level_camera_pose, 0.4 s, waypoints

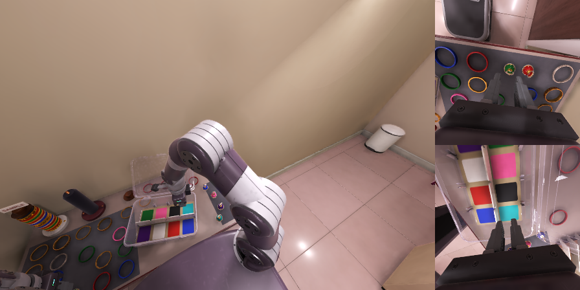R -159 651 295, -2 100 0, -23 0 97, 17. L -519 689 3, 1 100 0, -91 1 -42, 31. Base. Camera 1615, 0 70 72, 100 0 0
R460663324498600500477500597017 L370672251501600500409501458031 B500500500

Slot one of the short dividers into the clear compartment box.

R487662349499600501466499594017
